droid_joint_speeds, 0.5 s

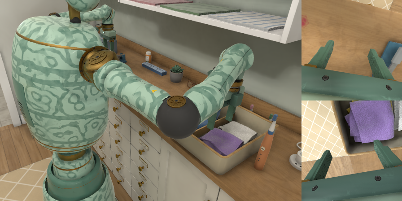R joints 125 93 -103 112 -133 132 -119, 360 -485 175, -6 0 -100, 100 3 -6, 85. L joints 96 80 -76 119 138 -123 82, 401 387 167, 0 -1 -100, 1 100 -1, 70. Torso joints 280. Base. Camera -200 -855 600, 52 70 -49, 81 -58 3

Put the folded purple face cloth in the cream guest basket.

[-0.01, 0.39, 0.22, 0.28, -0.16, 0.18, -0.16, 0.18, 0.00, 0.00, 0.00, 0.00, 0.00, 0.00, 0.00, 0.36, 0.000, 0.000, 0.000, 0.000]
